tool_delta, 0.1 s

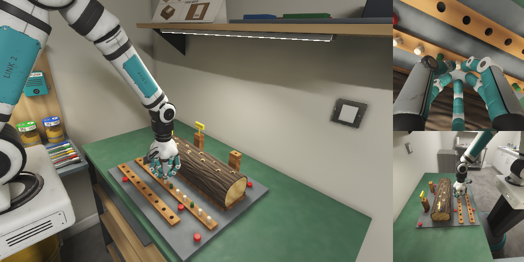R -102 490 640, 0 100 0, -21 0 98, 25, tips 0 -21 146, 19 -6 146, 12 16 147, -12 16 146, -19 -6 146. Base. Camera 561, 2 43 90, 100 -4 0

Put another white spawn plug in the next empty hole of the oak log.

R499500513500500500501t500500500i501499500m500501500r500500500l499500500
